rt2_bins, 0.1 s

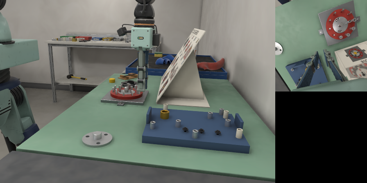R 527 58 941, 0 0 -100, 8 100 0, 23. Base. Camera 623 -681 1137, -14 95 -29, 99 15 2

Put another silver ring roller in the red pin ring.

0 133 111 128 128 128 128 213 128 128 128
